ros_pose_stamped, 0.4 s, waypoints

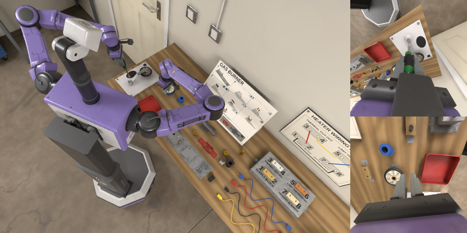R 416 -175 118, 0 0 -100, -95 30 0, 15. L 415 103 225, 9 -14 -99, 91 42 3, 25. Base. Camera -275 -451 1250, 44 13 -89, 40 -92 7
right_pose: {position: {x: 0.4161, y: -0.1746, z: 0.1177}, orientation: {x: 0.591, y: -0.807, z: -0.001, w: 0.002}}
right_gripper: {position: 0.0151}
left_pose: {position: {x: 0.4154, y: 0.1032, z: 0.2250}, orientation: {x: 0.537, y: 0.839, z: -0.034, w: 0.078}}
left_gripper: {position: 0.0250}
base: {forward: 0.0000, left: 0.0000, turn_left: 0.000}

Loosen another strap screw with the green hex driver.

right_pose: {position: {x: 0.4164, y: -0.1748, z: 0.1175}, orientation: {x: 0.591, y: -0.806, z: -0.001, w: 0.002}}
left_pose: {position: {x: 0.4081, y: 0.1079, z: 0.2068}, orientation: {x: 0.839, y: 0.537, z: -0.001, w: 0.089}}
left_gripper: {position: 0.0090}
base: {forward: -0.0001, left: 0.0000, turn_left: 0.000}
